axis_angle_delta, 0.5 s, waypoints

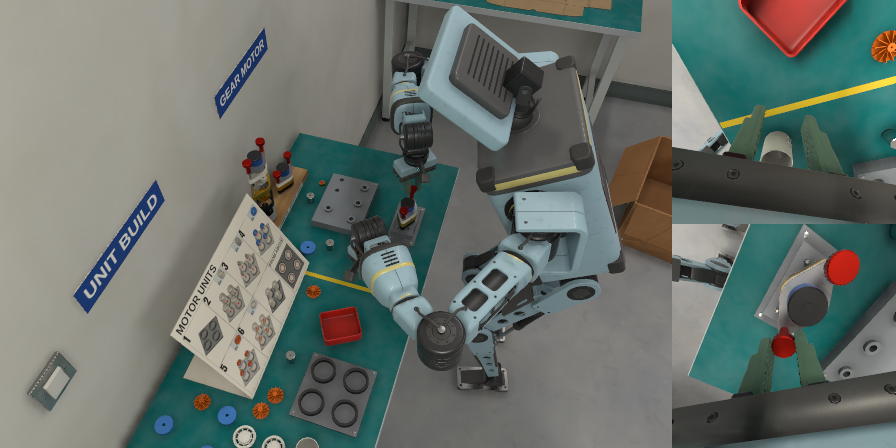R 338 -55 122, 0 0 -100, 84 54 0, 23. L 433 259 102, 0 0 -100, 75 -66 0, 40. Base. Camera 364 1060 1395, 11 -60 -79, -99 -13 -4

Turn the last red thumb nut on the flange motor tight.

right position: 0.0 0.0 0.0; rotation: 0.00 0.00 1.00 4.4; gripper: 3.8
left position: 0.0 0.0 0.0
base: 0.0 0.0 0.0
